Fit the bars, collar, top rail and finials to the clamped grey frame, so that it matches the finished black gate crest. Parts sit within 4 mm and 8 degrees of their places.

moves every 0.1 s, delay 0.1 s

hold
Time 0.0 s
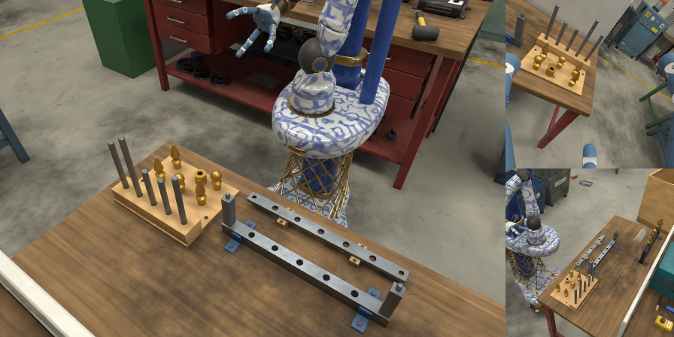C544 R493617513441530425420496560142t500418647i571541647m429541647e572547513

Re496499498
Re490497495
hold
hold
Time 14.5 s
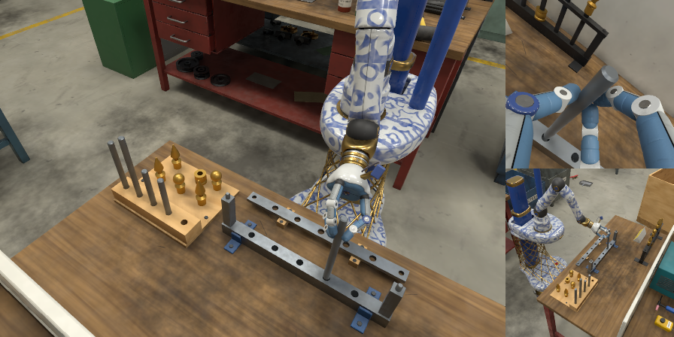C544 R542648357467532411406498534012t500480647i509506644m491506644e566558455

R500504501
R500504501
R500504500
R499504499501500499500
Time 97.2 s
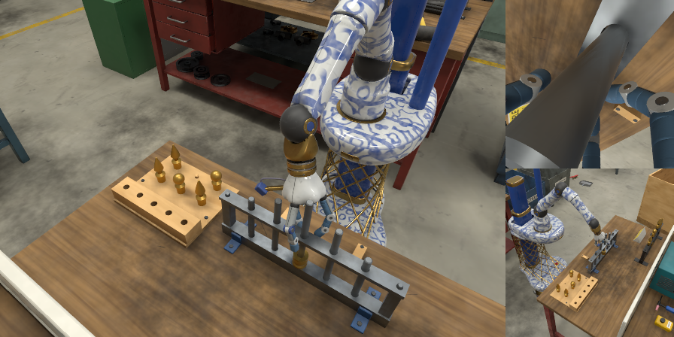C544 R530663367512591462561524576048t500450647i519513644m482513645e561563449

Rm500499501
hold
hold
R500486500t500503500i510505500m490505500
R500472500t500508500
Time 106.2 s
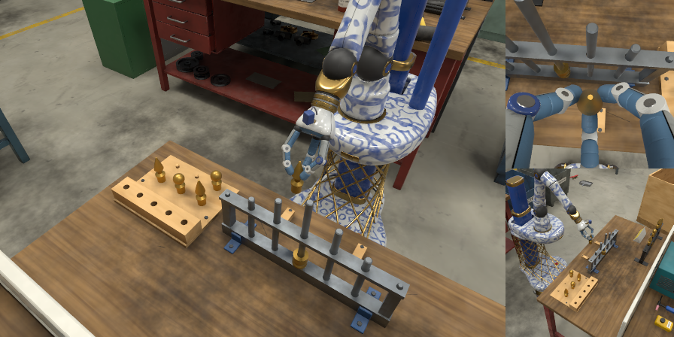C544 R528642392467573441442534574021t500483646i515509646m482510646e580544485

R533491460500490500500
R532491459500491500500
R529491459499492500500
R527491457499492500500
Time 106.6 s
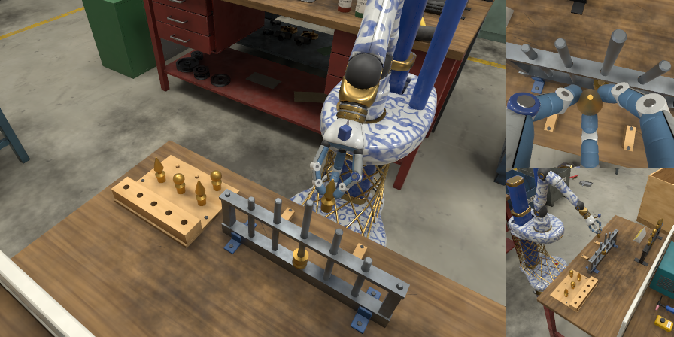C544 R542638375476574437432533565021t500483646i515509646m482510646e581545479

R524491456500493500500
R521491455500493500500
R517493457
R514496460499498499500
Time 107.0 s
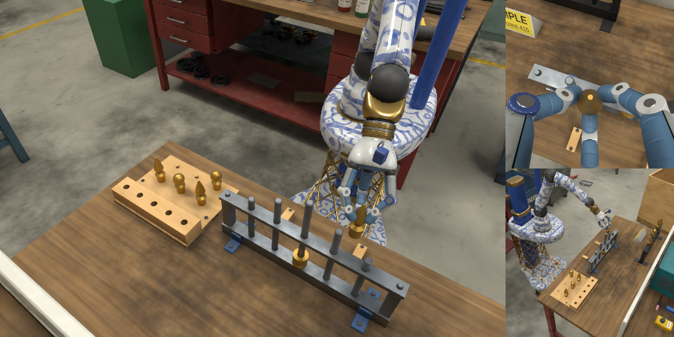C544 R553634355482574435425533558021t500483646i515509646m482510646e580548468

R509502472i478486486m523489487
R504507485499501500500
R501505495
hold
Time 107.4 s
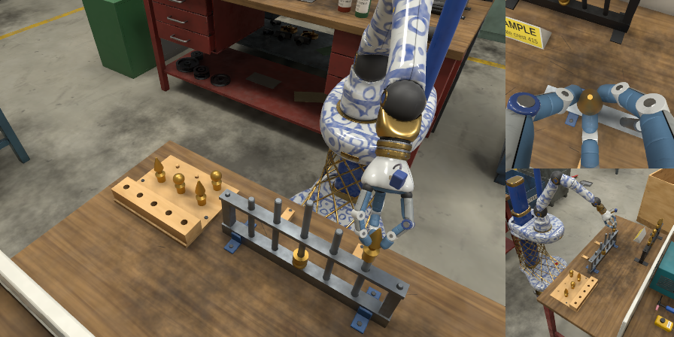C544 R557636344483574435425533558021t500483646i515509646m483510646e581553457

hold
hold
hold
R501500501
R502502502
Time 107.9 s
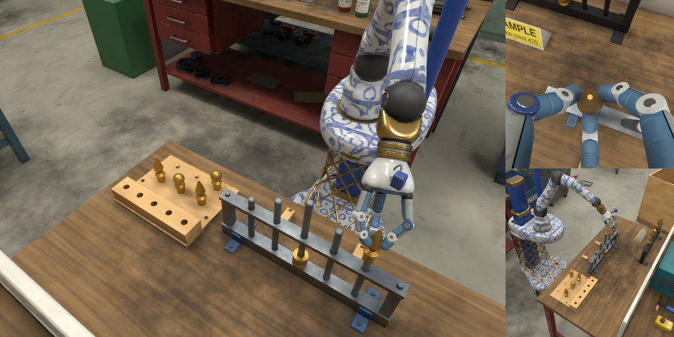C544 R556636344483574435426534558021t500483646i515509646m483510646e582553457

R502503502501500500500
R502503502
R501503501
R500503501
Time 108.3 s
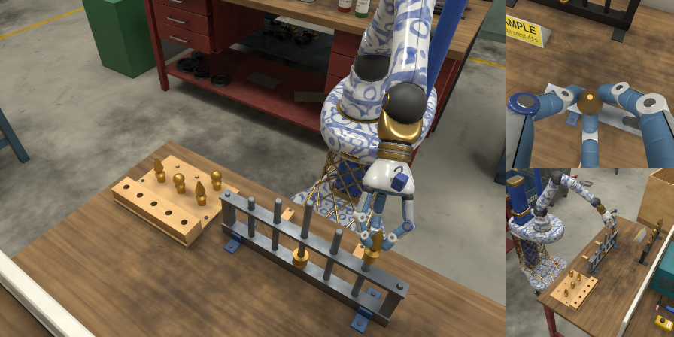C544 R557638345483574435426533558021t500483646i515509646m483510646e582553457

R499503501
R500503500
R500503500
R500504500
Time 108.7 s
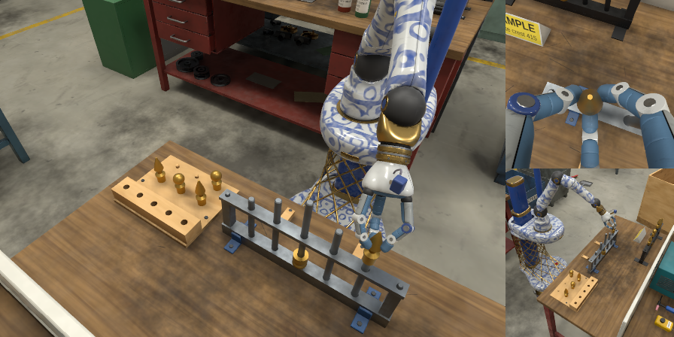C544 R557639345483574435426533558021t500483646i515509647m483510646e582553456

R500504501
R500504501
R500504501
R500504500
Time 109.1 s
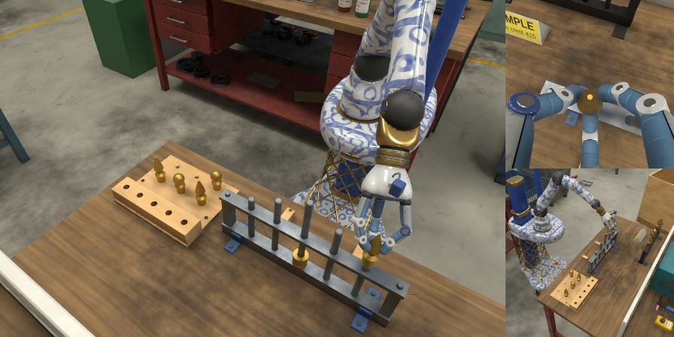C544 R557642345483574435426533558021t500483646i515509647m483510646e582554455

R500504500i477487486
R500505500
R500504500
hold
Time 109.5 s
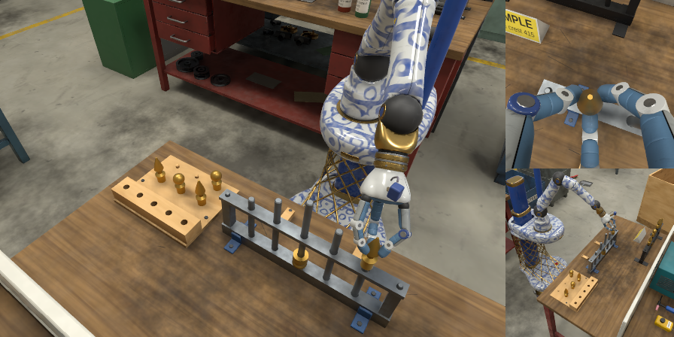C544 R557644345483574435426533558021t500483646i515509647m483510646e582555454

hold
hold
Rt500508496i488493494m512494494
Rt500501500i499500500m501500500
Rt500499500i501500500m499500500
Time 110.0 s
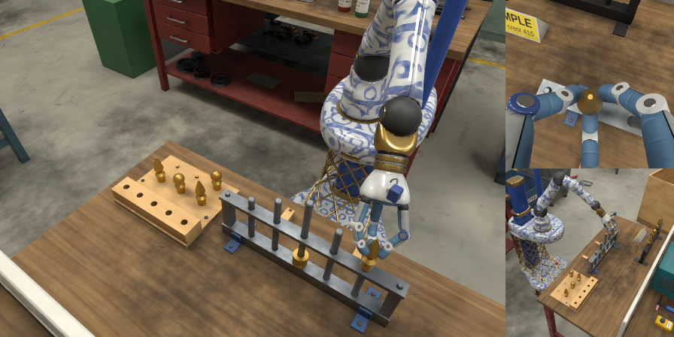C544 R557644345483574435426533558022t500482646i515509647m482511646e582555454

Rt500499500i501500500m499501500
Rt500498499i501500499m499501499
Rt500497499i502501499m498501499
Rt500494500i506504499m495503500
Ri506503500
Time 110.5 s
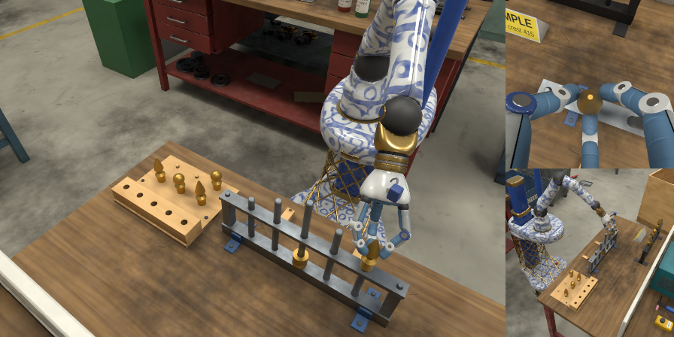C544 R557644345483574435426533558027t500479646i517510647m480512646e582555454

Rt500496501m498501501
Rm501499500
Rm501499500
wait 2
R502494510t500494500i505503500m495503500
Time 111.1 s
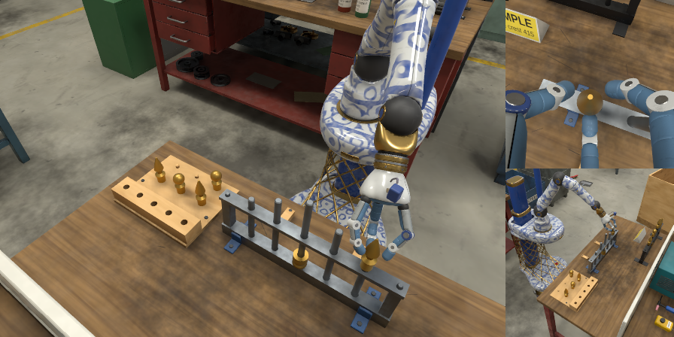C544 R557644345483574435426533558037t500474647i523513646m477513646e582555454

R504487519501501500500
R503485522502503499500
R498488522504505498500
R490491528506508498500
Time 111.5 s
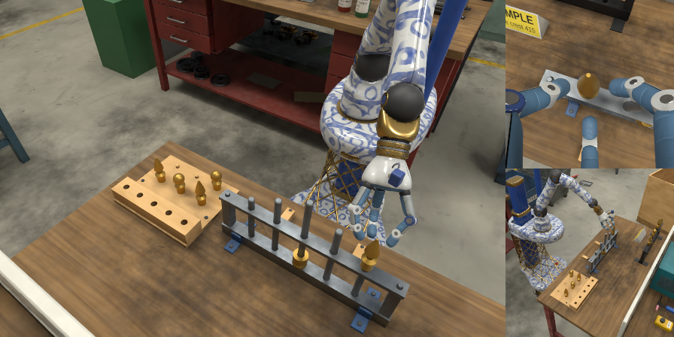C544 R558640352482575437427533560048t500468647i527516647m472516647e584551460

R481493535506511499500
R474498538505512499500
R468502539504513498500
R464506537503514499500
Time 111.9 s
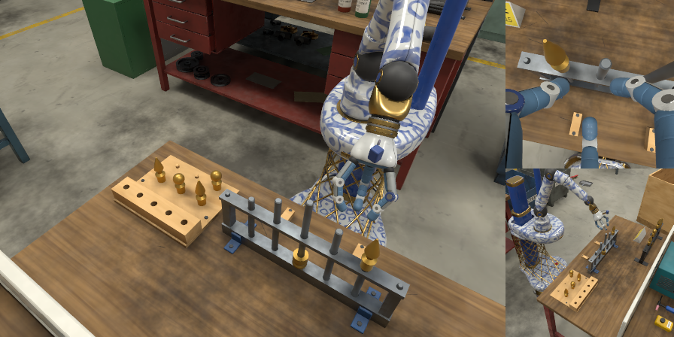C544 R551637366475580445437530572049t500468647i528516647m472516647e586548469

R462509535503514499500
R461512532502512500500
R460514530501512500500
R459515529501512500500
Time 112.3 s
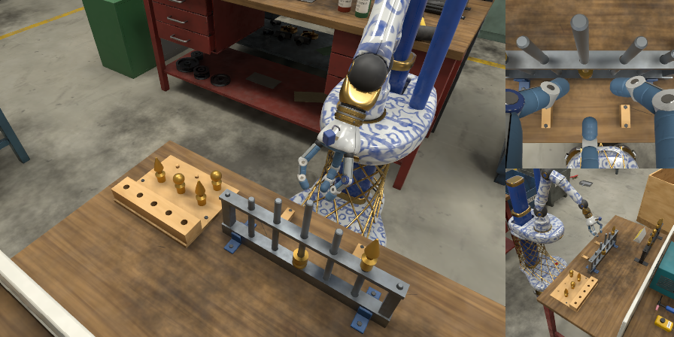C544 R534641382467582454453528584049t500468647i528516647m472516647e584546473

R458515528500511501500
R458515527500510501500
R458515528500509501500
R459515527499509501500
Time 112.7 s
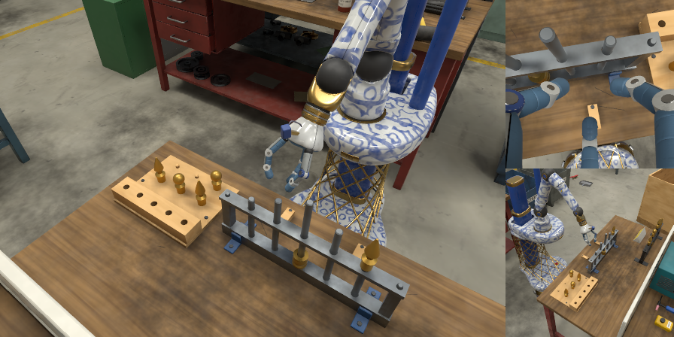C544 R515648395459582460468528590049t500468647i528516647m472516647e580547471

R458515527499509501500
R458515528499508502500
R458514528499507502500
R459513528499507502500
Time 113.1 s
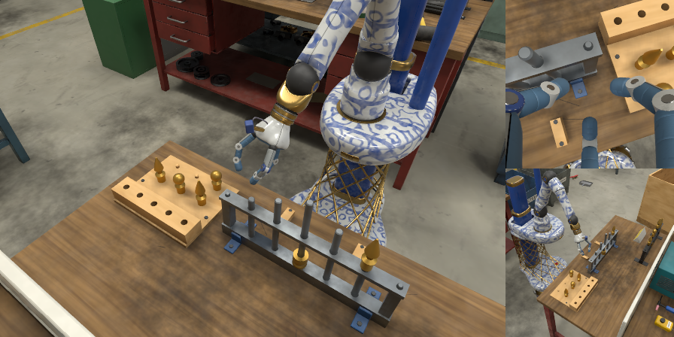C544 R496655407453581465480529593049t500468647i528516647m472516647e571549469

R459513528499507502500
R458514529499507502500
R459513529499507502500
R460512529499506502500
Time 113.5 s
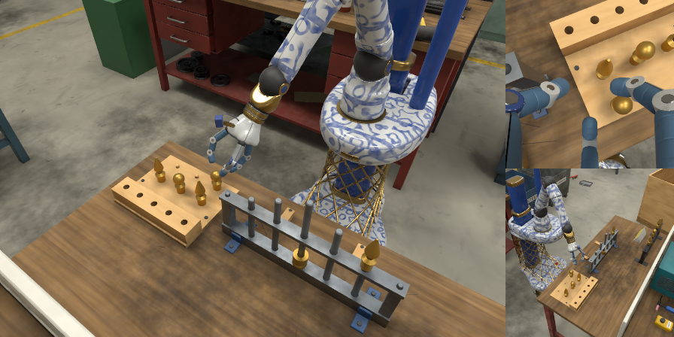C544 R477661420448579469489530595049t500468647i528516647m472516647e558553470

R459512529499506503500
R458512530498506503500
R459512529498507503500e473514507
R460511528498507504500e476515502
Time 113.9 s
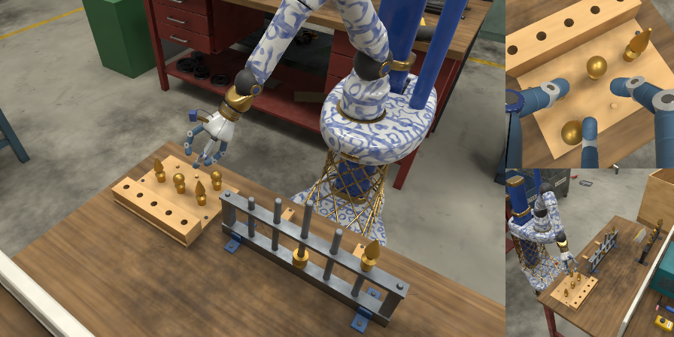C544 R458667433442577472497532595049t500468647i528516647m472516647e545559474

R464511523498507505500e479516500
R472511514499505505500e484515496
R481510504499503504500e488514491
R490506499
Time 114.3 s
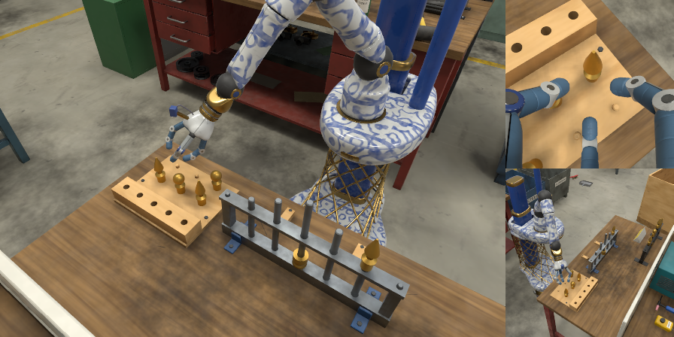C544 R442672443436573476504534594049t500468647i528516647m472516647e535566475

R497501500500501501500
hold
R501500499
R499501499
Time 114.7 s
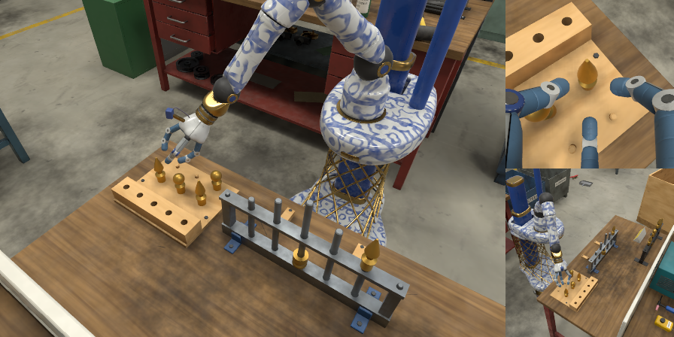C544 R440673443434571477505535594049t500468647i528516647m472516647e533568473

R493505497
R487510494
R485511493
R486510494
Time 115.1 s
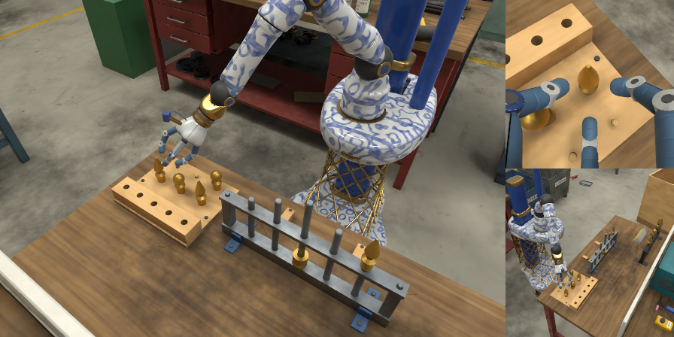C544 R437676442434571477505535594049t500468647i528516647m472516647e531571472

R487509495
R489508496
R493505498
hold
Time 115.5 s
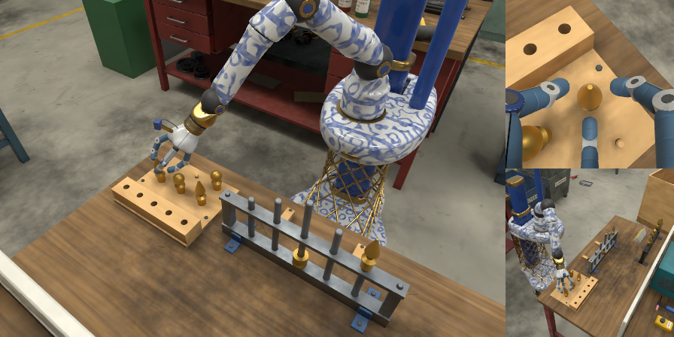C544 R431680439434571477505535594049t500468647i528516647m472516647e526576471

hold
hold
Rt500505500i496498500m504498500
hold
Rt500505500i496498500m504497500
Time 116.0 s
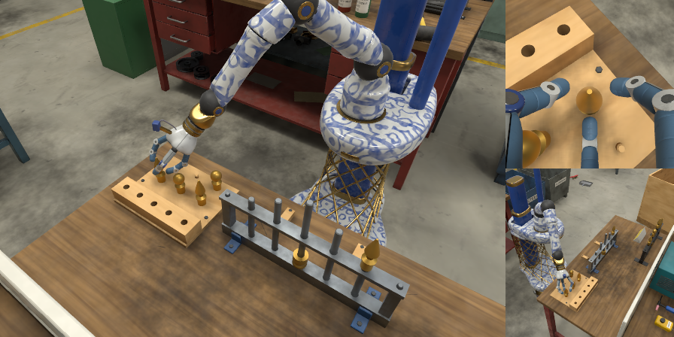C544 R430681439434571477505535594047t500469647i527516647m472516647e526577471

Rt500505500i496498500m504497500
Rt500505500i496498500m504497500
Rt500505500i496498500m499500500
Rt500505500i496497500
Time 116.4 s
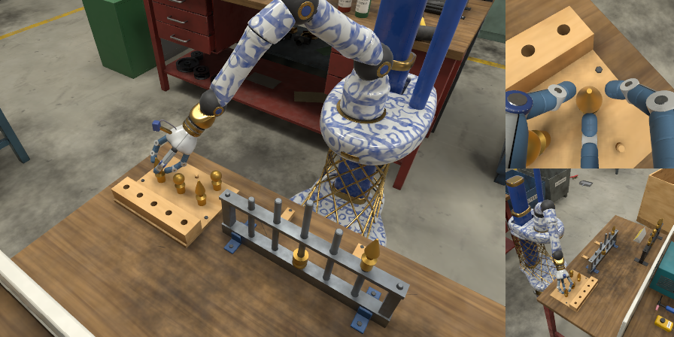C544 R430681439434571477505535594034t500476647i522513647m478513647e526577471

Rt500505500i496497500m498502500
Rt500501500i496497500
Rt500499500i496498500
Rt500505498i496498498m505497498
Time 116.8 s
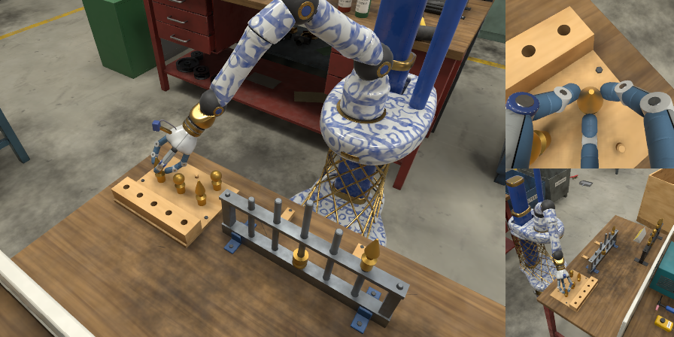C544 R430681439434571477505535594030t500480647i518510647m476514647e526577471

Rt500512495i490495494m512493495
Ri491495495
Ri492493496m506496498
Rt500510496i490491495m507496497
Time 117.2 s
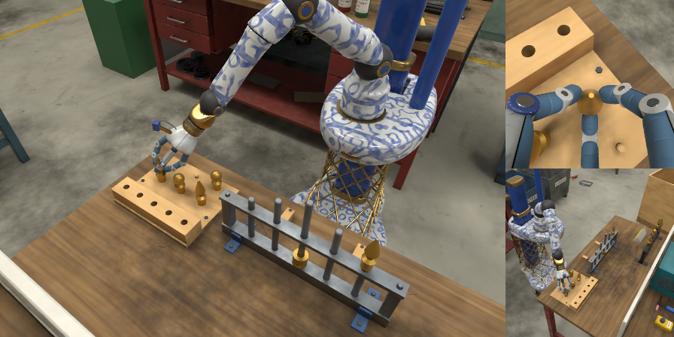C544 R430681439434571477505535594022t500482646i515510646m482511644e526577471

Rt500512495i488490493m509494496
Rt500513494i487489492m510494495
hold
hold
R501488500
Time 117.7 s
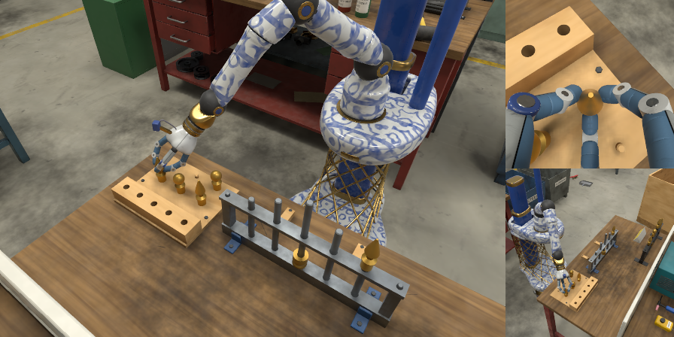C544 R430681439434571477505535594021t500483646i515510646m482511644e526577471

R502475498500499500500
R507464494499496500500t500513494i487488492m511493495
R513460489500494500500
R521462483500492500500t500515492i485486490m513491493
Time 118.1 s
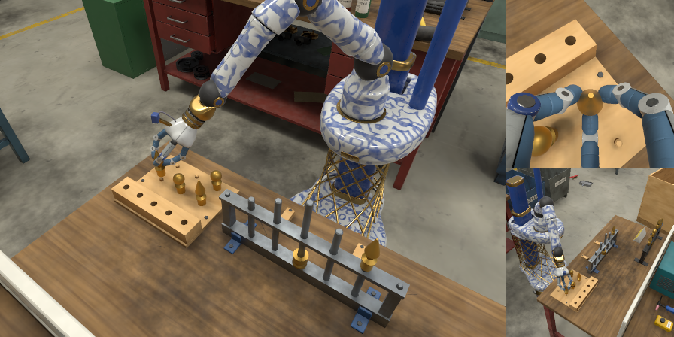C544 R432671438434571475503535594021t500483646i515510646m482511644e529571474

R528467477500489500500t500517491i483485488m515490491
R533471476500487500500t500518491i482485488m516490491
R536475474500487500500i482484488
R537478473500488500500
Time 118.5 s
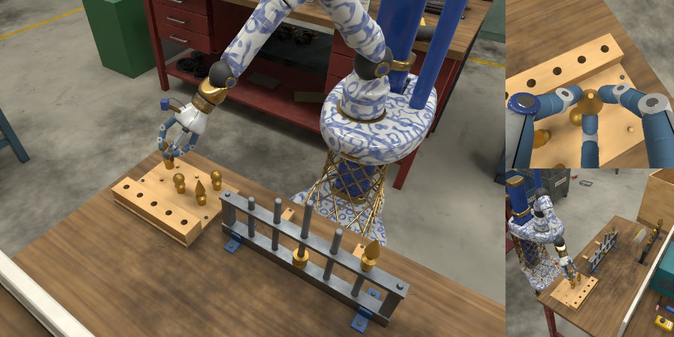C544 R444657429439571466489535593021t500483646i515510645m483510644e539561481

R538480472500489499500
R537482473500491499500
R537483472500493500500
R538483470500493500500
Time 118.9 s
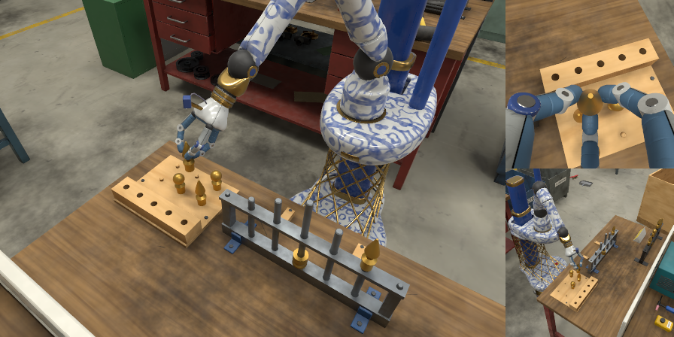C544 R460648417445571457474534590021t500483646i515509646m483511644e548554484

R537483470500494499500
R536484471499495499500
R537484469499495500500i483483488m516489491
R536486470500495500500e520495493
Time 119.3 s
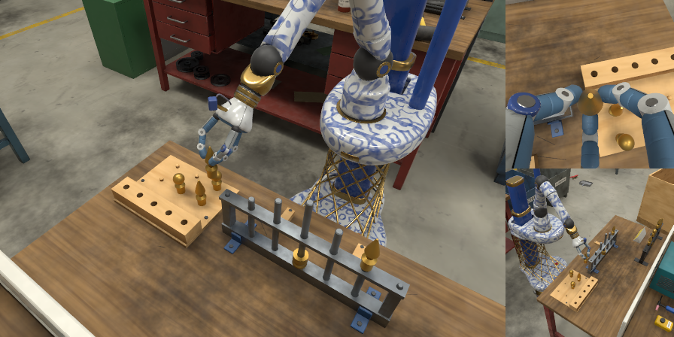C544 R477640404449571452466535587021t500483646i515509646m483511644e558550480

R536487470500495500500e518496493
R534488471500496500500e517497493
R530491474500496500500e513498492
R521499481500496500500
